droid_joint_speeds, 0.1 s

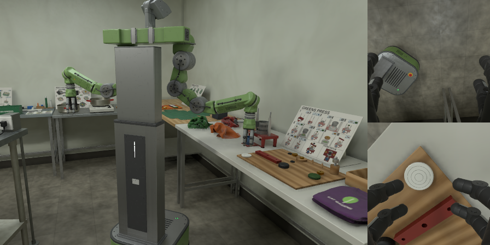R joints 89 -16 59 62 130 134 37, 85 -598 82, 0 0 -100, 100 8 0, 59, tips 18 -38 139, 18 37 138, -18 38 139, -18 -37 138. L joints 100 -11 78 50 110 159 -134, 4 617 201, 0 0 -100, 81 59 0, 126, tips 18 74 147, 18 -74 147, -18 -74 147, -18 74 147. Torso joints 758. Base. Camera -1437 -803 530, 91 36 -22, 37 -93 1

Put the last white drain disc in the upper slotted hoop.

[0.10, 0.09, -0.37, 0.06, 0.23, -0.37, 0.38, 0.53, 0.000, 0.000, 0.000, 0.000, 0.000, 0.000, 0.000, 0.000, 0.000, 0.000, 0.000, 0.000, 0.00, 0.00, 0.00, 0.00, 0.00, 0.00, 0.00, 0.00, 0.000, 0.000, 0.000, 0.000, 0.000, 0.000, 0.000, 0.000, 0.000, 0.000, 0.000, 0.000, 0.000, 0.000, 0.000, 0.00]
